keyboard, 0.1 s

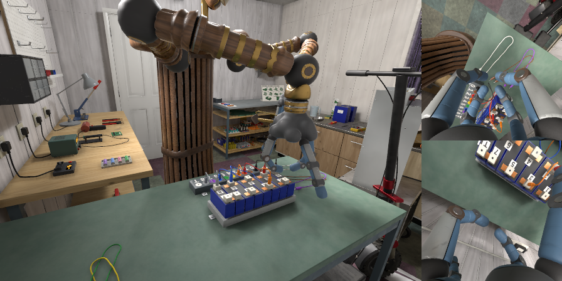R 227 284 547, -1 100 0, 98 1 21, 24, tips 0 -22 163, 146 0 157, 0 22 163, -146 0 157. L 412 281 1058, 0 100 0, 98 0 17, 30, tips 0 25 179, 25 0 179, 0 -25 178, -25 0 179. Base. Camera 529, 0 33 94, 100 -1 0

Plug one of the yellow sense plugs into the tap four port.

R> a20 f6 s16 q2 L> a1 x1
